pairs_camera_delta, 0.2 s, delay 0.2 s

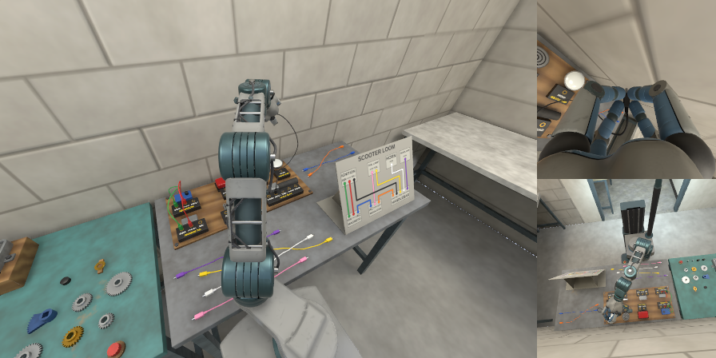R -3 -277 841, 11 -8 99, 81 -58 -14, 16, tips 0 -16 156, 16 0 155, 0 20 157, -19 0 157. Base. Head -28 42. Camera 1553, 0 -74 -67

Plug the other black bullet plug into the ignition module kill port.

position x=-77 y=+6 z=-18 rotation rx=+1.4 ry=-6.6 rz=-22.1 grip=-3 thumb thumb_x=+0 thumb_y=-1 thumb_z=+0 index index_x=+0 index_y=+0 index_z=+0 middle middle_x=+0 middle_y=-3 middle_z=-1 ring ring_x=+3 ring_y=+0 ring_z=-1 | base forward=+0 left=+0 turn_left=+0.0
